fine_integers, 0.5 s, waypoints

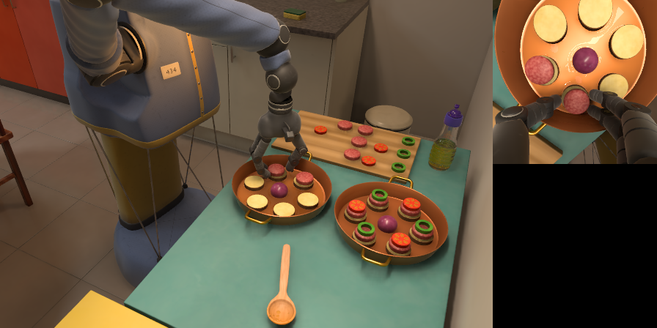R 611 -106 35, 0 0 -100, -64 -77 0, 47, tips 0 -35 177, 15 34 178, -15 34 178. Base. Camera 1136 -894 729, -51 63 -59, 78 62 0
61126,-10566,3546,-29531,10678,-45,4690,0,-3525,17655,1517,3418,17822,-1517,3413,17795,0,0,0

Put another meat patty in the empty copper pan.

61118,-10500,4511,-29518,10684,-88,4726,0,-3486,17648,1517,3359,17814,-1517,3363,17787,0,-5,1
